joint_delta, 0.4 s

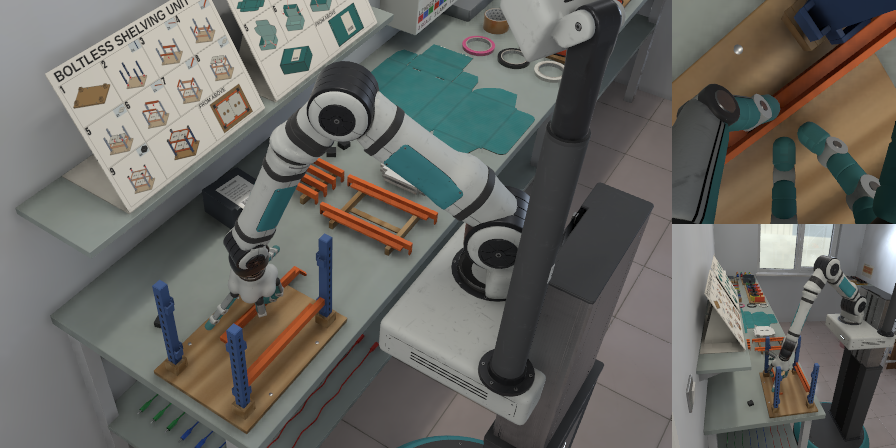R joints -23 45 114 -45 24 -114, 525 122 61, 17 -25 -95, -98 0 -17, 22, tips 0 -19 146, 113 -37 129, 11 16 147, -11 15 146, -113 -37 129. Torso joints 824. Base. Camera -269 981 1417, 40 -59 -70, -82 -57 1

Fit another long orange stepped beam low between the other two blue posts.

R500531487471488532499t500500501i500500500m500500500r500500500l500501499 B500500500
